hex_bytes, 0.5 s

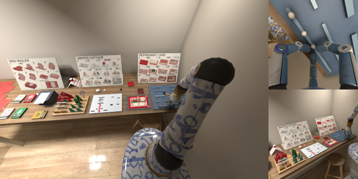R 316 691 428, -1 100 5, 82 -2 57, 18, tips 0 -17 133, 15 9 132, -15 9 132. Base. Head -5 49. Camera 726, 0 76 65, 100 0 0

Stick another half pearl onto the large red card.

7EC7FA8A5800800800DF7800800800800800800800800800800800800800800
